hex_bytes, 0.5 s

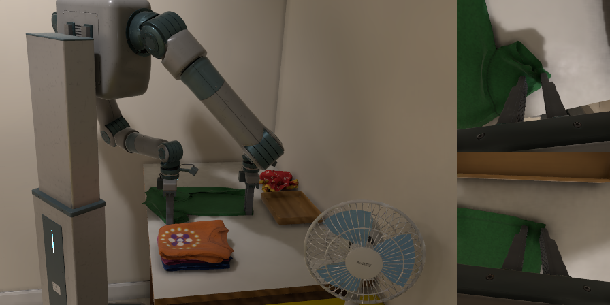R 115 745 1547, 0 100 0, 10 0 -100, 23. L -174 745 1440, 0 100 0, 10 0 -99, 25. Base. Camera 1539, 2 32 95, 100 -5 0

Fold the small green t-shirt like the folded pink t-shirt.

8007BC800809801800E2A8057B08007F5802802DF4800800800
